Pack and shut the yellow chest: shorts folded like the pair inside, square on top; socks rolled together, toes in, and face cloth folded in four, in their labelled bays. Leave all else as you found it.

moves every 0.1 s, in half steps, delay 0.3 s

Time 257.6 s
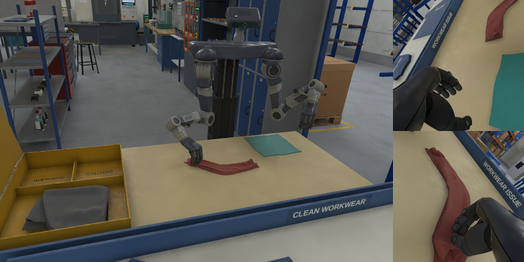C524 R504700587515598491584483449002t515540623i521558625m504557625r487552622l472554609e514667662 L654659628500600500547500588050t515486624i521421625m504421625r487420621l472418610e635663689

R514504481 B487496500
R516504479 B487496500
R516504479 B487496500
R517504478 B487495500
R518504476 B486495500
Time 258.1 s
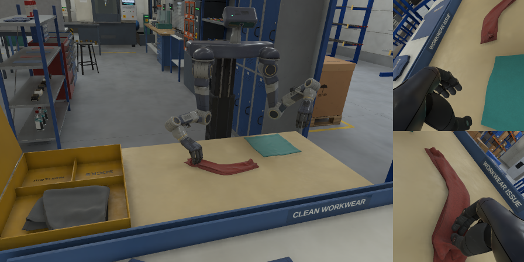C524 R504700587515598491584483449002t515540623i521558625m504557625r487552622l472554609e509667665 L650659633500600500547500588050t515486624i521421625m504421625r487420621l472418610e631663695

R518504476 B485495500
R518504476 B485495501
R518504476 B485495501
R519504475 B485495500
R521504473 B484495500
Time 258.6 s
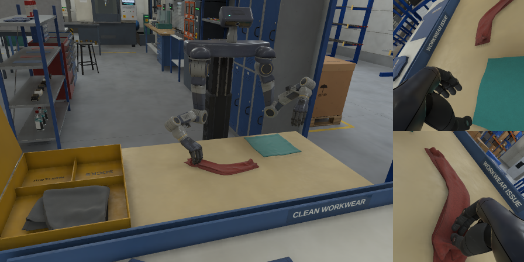C524 R504700587515598491585483449003t515540623i521558625m504557625r487552622l472554609e503667669 L646659640500600500547500588050t515486624i521421625m504421625r487420621l472418610e627663702

R521504473 B484495500
R519504475 B484495500
R521504473 B484495500
R521504473 B484494500
R521504473 B484494500
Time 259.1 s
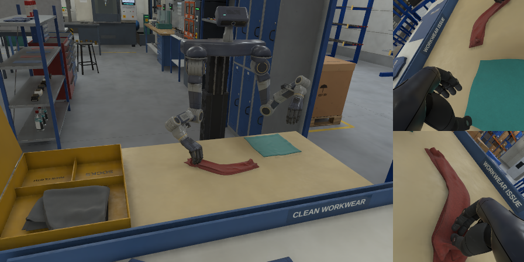C524 R504700586515598491585483449003t515539623i521558625m504557625r487552622l472554609e497667671 L641659648500600500547500588050t515486624i521421625m504421625r487420621l472418610e621663709

R521504473 B483495500
R521504473 B483495500
R521504473 B484494500
R521504473 B484494500
R521504473 B484495500
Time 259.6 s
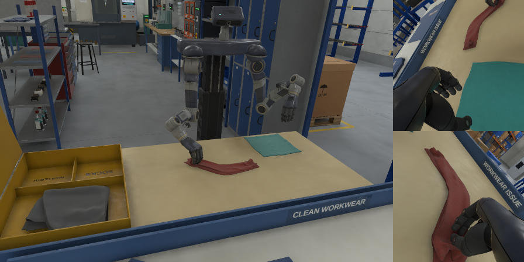C524 R504700586515598491585483449003t515539623i521558625m504557625r487552622l472554609e491667674 L635659655500600500547500588050t515486624i521421625m504421625r487420621l472418610e616663717

R519504475 B484495500
R519504475 B485495500
R519504475 B485495500
R518504476 B485495500
R518504476 B485495500
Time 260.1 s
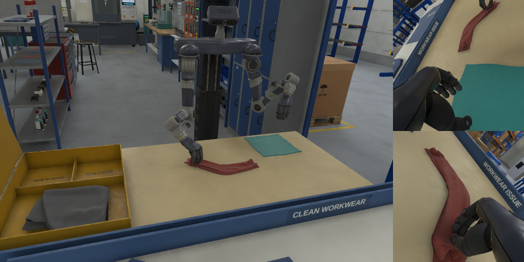C524 R504700586515598491585483449003t515539623i521558625m504557625r487552622l472554609e486666675 L630659663500600500547500588050t515486624i521421625m504421625r487420621l472418610e611663725

R518504476 B486495500
R518504479 B486496500
R518504479 B486496500
R517504480 B487496500
R517504480 B488495500
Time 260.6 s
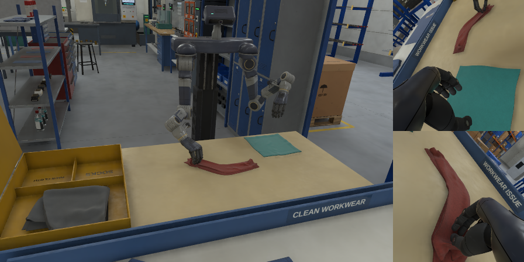C524 R504700586515598491585483449003t515539623i521558625m504557625r487552622l472554609e482664676 L625659670500600500547500588050t515486624i521421625m504421625r487420621l472418610e606663731

R516504479 B488496500
R513504482 B488496501
R513504485 B489497501
R515504486 B490497500
R513504485 B491497499
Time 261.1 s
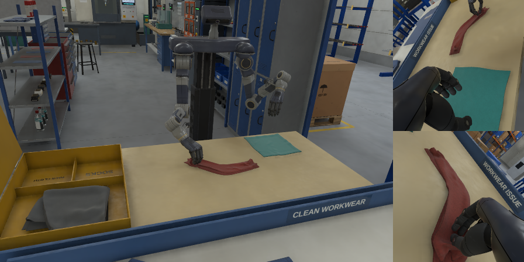C524 R504700586515598491585483449004t516539623i521558625m504557625r487552622l472554609e478663677 L621659676500600500547500588050t515486624i521421625m504421625r487420621l472418610e602663738

R512504486 B491497500
R511504488 B492497500
R511504488 B492497500
R511504491 B493497500
R509504492 B494498500
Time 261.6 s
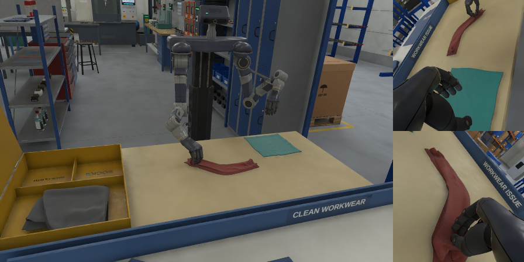C524 R504700586515598491585483450004t515539623i521558625m504557625r487552622l472554609e476661677 L617659681500600500547500588050t515486624i521421625m504421625r487420621l472418610e598663742

R507504492 B495499500
R505504494 B495499500
R505504497 B496498500
R505504497 B497499500
B498499500
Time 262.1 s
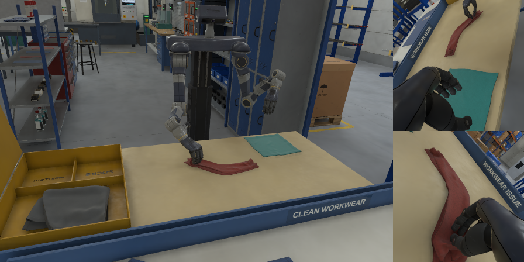C524 R504700586515598491585483449004t515539623i521558625m504557625r487552622l472554609e474660677 L615659684500600500547500588050t515486624i521421625m504421625r487420621l472418610e597663745

R503504500
B499500500
hold
hold
hold
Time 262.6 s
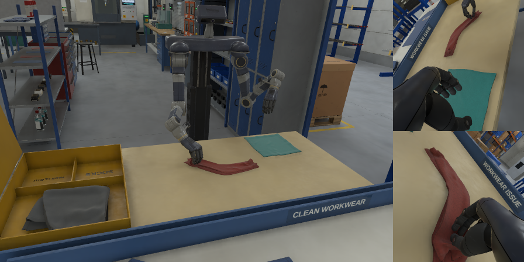C524 R504700586515598491585483449004t515539623i521558625m504557625r487552622l472554609e474659677 L614659685500600500547500588050t515486624i521421625m504421625r487420621l472418610e596663746

hold
R497500503
R492500509500502500500
R488504516500506500500
R486504522500506500500
R486504525500506500500
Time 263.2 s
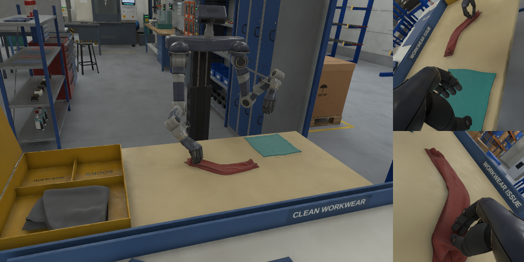C524 R503700587515598491584483449004t515538623i521558625m504557625r487552622l472554609e474660678 L615659685500600500547500588050t515486624i521421625m504421625r487420621l472418610e596663746

R485504527500506500500
R485504527502506501500
R484504528502508501500
R482504530500508500500
R484504531500508500500
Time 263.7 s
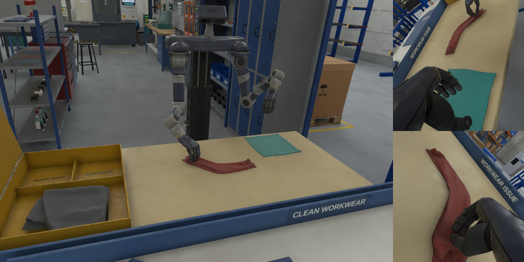C524 R500700593514599490581483444003t515539623i521558625m504557625r487552622l472554609e473663686 L615659685500600500547500588050t515486624i521421625m504421625r487420621l472418610e596663746

R485504532503508500500
R484504534502508501500
R483504535502510501500
R483504535500510500500
R484504537500510500500
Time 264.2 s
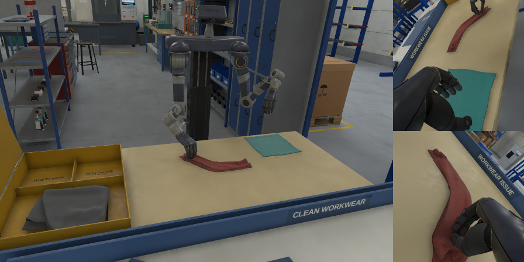C524 R495700601513599489577483438003t515539623i521558625m504557625r487552622l472554609e473666695 L615659685500600500547500588050t515486624i521421625m504421625r487420621l472418610e596663746

R486504538503510500500
R487504539503508500500
R487504539502508501500
R487504539502510501500
R489504540502510501500
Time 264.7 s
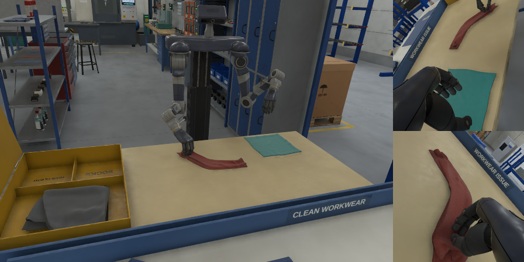C524 R491700610512599489571484431003t515539623i521558625m504557625r487552622l472554609e472667706 L615659685500600500547500588050t515486624i521421625m504421625r487420621l472418610e596663746

R490504542502510501500
R490504542503510500500
R493504542503510500500
R493504542502510501500
R494502540502508501500
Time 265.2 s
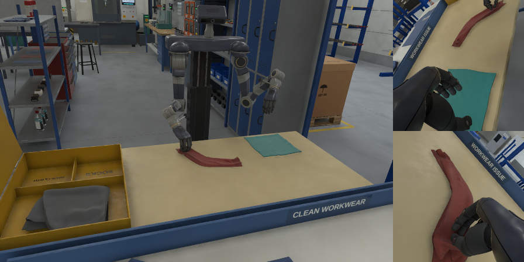C524 R488700620510599489564485425003t515539623i521558625m504557625r487552622l472554609e471667719 L615659685500600500547500588050t515486624i521421625m504421625r487420621l472418610e596663746

R496502539502508501500
R496504539502508501500
R495502536503508500500
R495502536503508500500
R497502534502508501500
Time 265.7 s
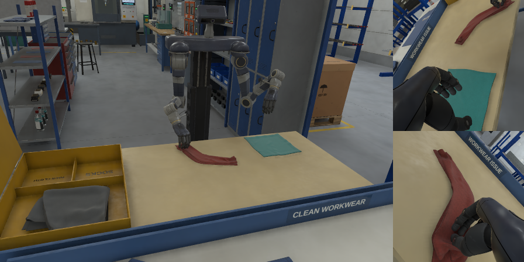C524 R487700630507599489558487419003t515539623i521558625m504557625r487552622l472554609e470664731 L615659685500600500547500588050t515486624i521421625m504421625r487420621l472418610e596663746

R500502534502506501500
R502502531502506501500
R502502528502506501500
R502502528501506498500
R502502528501506498500
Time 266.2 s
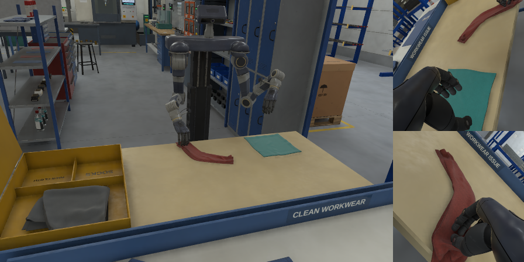C524 R486700639506599490552489415004t515539623i521558625m504557625r487552622l472554609e470661741 L615659685500600500547500588050t515486624i521421625m504421625r487420621l472418610e596663746

R503502527
R503502521502504501500
R502502513
hold
hold
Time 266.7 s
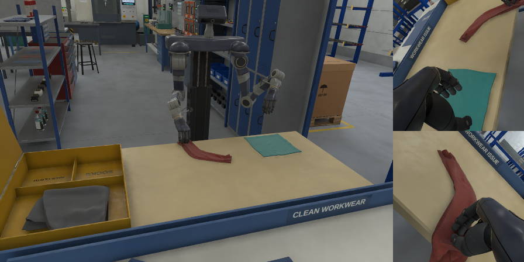C524 R487700645505599491548490413004t515539623i521558625m504557625r487552622l472554609e469657748 L615659685500600500547500588050t515486624i521421625m504421625r487420621l472418610e596663746

hold
hold
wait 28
L479506490496504505500t500490500i500508500m500508500r500508500l500507500e488504508
L457514479489508509500t500487500i500512500m500512500r500512500l500510500e471508509
L447520472487510512500t500488500i500512500m500512500r500512500l500510500
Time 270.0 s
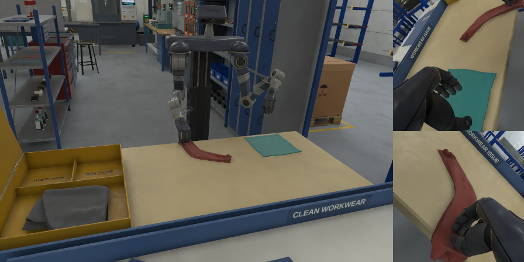C524 R487700646505599491548490413004t515538623i521558625m504557625r487552622l472554609e469657748 L615659685500600500547500588050t515486624i521421625m504421625r487420621l472418610e596663746

L441522470485512514500t500489500i500512500m500512500r500512500l500511500
L437524466484512515500t500496499i500502500m500501500r500505500l500507500
L432526462481512515500t502483494i500508497m500504498r500505500l501506499
L426528460480514517500t500499500i500501500m500501500r500502500
L423528460480516517500t501490497i500508498m500505499l500502500
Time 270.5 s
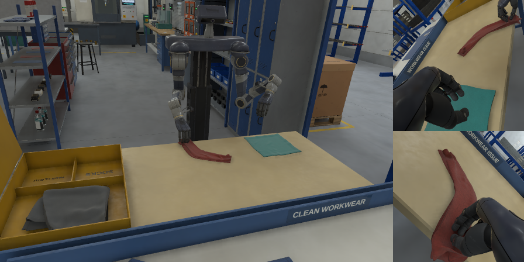C524 R487700646505599491548490413004t515538623i521558625m504557625r487552622l472554609e469657748 L600665677487599488554517582017t515469624i521437625m504437625r487437622l472434610e583666746

L422530459480516517500t502480492i499513496m500508498
L422532456480516520500t500502501i500499501m500500501
L420532455480516520500t500495499i500502500m500502500
L422532456479516519500t499512504i500496501m500497501
L423532457479516519500i500497501
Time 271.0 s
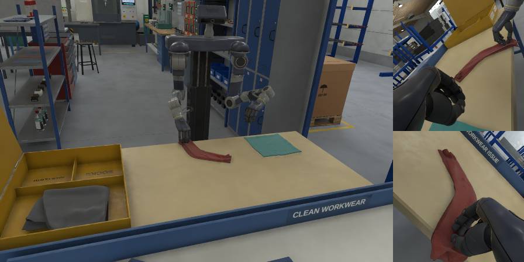C524 R487700646505599491548490413004t515538623i521558625m504557625r487552622l472554609e469657748 L578673664468591474560541569000t516455620i521444624m504443624r487439622l472437609e566667744

L423530457480514517500m500498501
L426530460480514517500
L432528462483514517500
L439526463484512515500
L442524466483512514500
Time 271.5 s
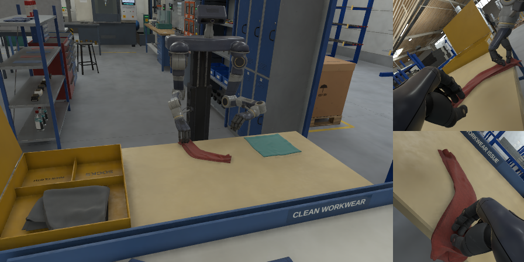C524 R487700646505599491548490413004t515538623i521558625m504557625r487552622l472554609e469657748 L556682652448578464560563550011t515466624i521440625m504440625r487439622l472437609e563667746

L448522471485510514500
L459518475488508511500
L476508485
L493502496
hold
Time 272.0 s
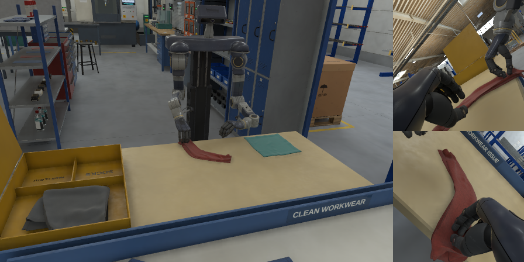C524 R487700646505599491548490413004t515538623i521558625m504557625r487552622l472554609e469657748 L540688643435565461556576534012t515467624i521440625m504440625r487439622l472437609e579667743

hold
hold
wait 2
L499498502
hold
hold
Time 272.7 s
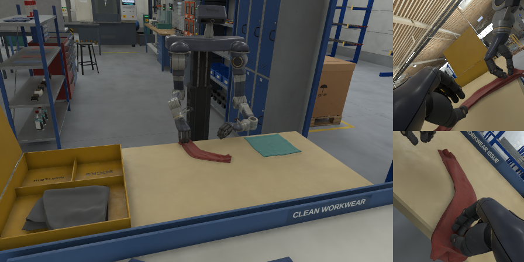C524 R487700646505599491548490413004t515538623i521558625m504557625r487552622l472554609e469657748 L539688642435565461555576533012t515467624i521440625m504440625r487439622l472437609e580667742

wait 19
R499500502502500501500
R502498501509500505500m500500501l500501500
R503498500519500509500t500496501i500502501m500502501r500504500l500505500
R501498498522500511500t500495501i500503501m500504501r500508500l500506500
R501496498522500511500t500495500i500504500m500505500r500508499l499509500
R502494501519500511500t500494500i500505500m500507500r500508500l500508500
R499494504515498507500t500496500r500504500l501505500
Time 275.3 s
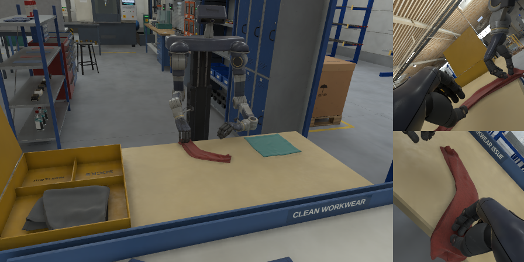C524 R487700646500600501548501412007t515536624i521559626m504557625r487555622l472557609e469660742 L539688642435565461555576533012t515467624i521440625m504440625r487439622l472437609e580667742

R498494506t500496500i500505500m500505500r500505500l501505500
R496496507497500500500t500496500r500504500l500504500
R496498507494500498500t500496500i500504500m500503500r500505500l500504500
R496498507493500496500t500496500i500503500m500503500r500504500l500504500
R496498507493500496500t500496500i500504500m500504500r500504500l500504500
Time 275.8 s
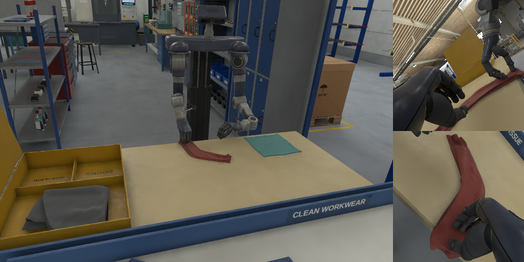C524 R487699647493599513548515414021t515529624i521565625m504566625r487565621l473567609e469663736 L539688642435565461555576533012t515467624i521440625m504440625r487439622l472437609e580667743

R496498507493500496500t500496500m500504500r500503500l500504500
R495498506494500498500t500496500i500504500m500504500r500504500l500504500
R496498507495500496500t500496500i500504500m500504500r500504500l500504500
R495500509493498496500t500496500i500504500m500504500r500504500l500504500
R495500509493498496500t500496500i500503500m500503500r500503500l500503500
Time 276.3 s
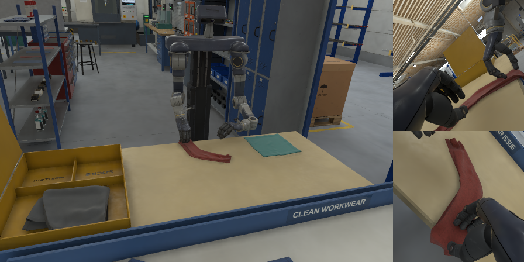C524 R486699648496600507549508413033t515523624i521571625m504571625r487571622l472574609e469660742 L539688642435565461555576533012t515467624i521440625m504440625r487439622l472437609e580667742

R496500507493500496500t500495500i500504500m500504500r500504500l500504500
R496500507493500496500i500504500
R496502507494500495500t500496500i500504500m500504500r500504500l500504500
R495502509494498495500t501497500i500503500m500503500r500503500l500503500
R495504509493498496500t501495500i500504500m500504500r500504500l500504500
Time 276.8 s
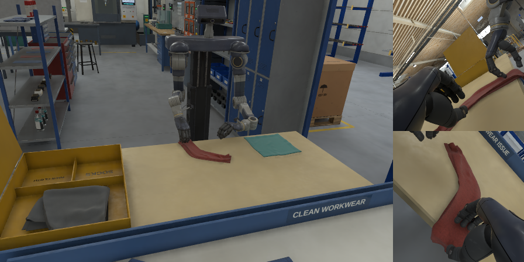C524 R485699650500600501549501413045t515517624i521577625m504577625r487578622l472580609e470658747 L539688642435565461555576533012t515467624i521440625m504440625r487439622l472437609e580667742

R495504509490500494500m500503500r500503500
R498504509488498492500t500495500i500505500m500505500r500505500l501502500
R495506509487498494500i500503500m500503500l500503500
R495506509485500493500t500496500i500504500m500505500r500505500l500502500
R495508509485500490500i500503500m500503500l500504500
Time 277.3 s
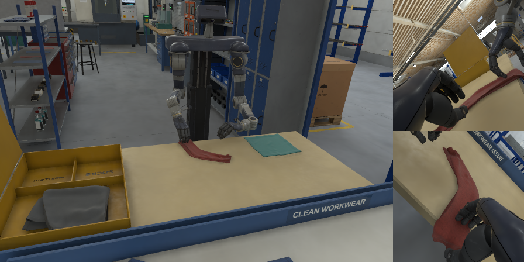C524 R484700651505600493550491414057t515511624i521583625m504583625r487583622l472585609e470654753 L539688642435565461556576533012t515467624i521440625m504440625r487439622l472437609e580667742

R495510509481498489500t500496500i500504500m500504500r500504500
R495512509479498487500i500503500l500504499
R496512507478498486500t500497500i500503500m500503500r500503500l500503499
R498512506478498486500t500497500i500503500m500503500r500503500l500503499
R496512505478500486500
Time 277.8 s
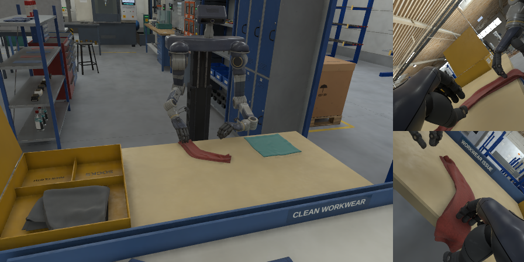C524 R483702653514596478550474417069t515505624i521589626m504589625r487590622l472591609e467648760 L539688642435565461555576533012t515467624i521440625m504440625r487439622l472437609e580667742

R497512503478500486500t500498500
R499512502475498486500m500501500
R500512500475498486500t500502500m500499500r500497500l500498501
R501510498478500486500t500502500i500498500r500498500l500499501
R503506497478500486500t500504500i500497500m500496500r500496500l500497501
